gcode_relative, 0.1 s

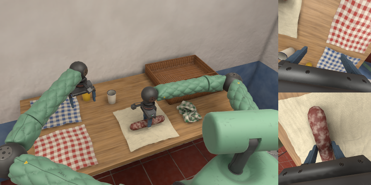R 646 -59 43, 0 -1 -100, 100 -10 0, 46. L 824 250 182, 0 0 -100, 0 100 0, 110. Base. Camera -130 466 1019, 67 -40 -63, -48 -87 4

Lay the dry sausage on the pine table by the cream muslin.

T1 G91 G1 X0.0 Y0.2 Z-2.5 A0.0 B0.0 C0.0 S43.8
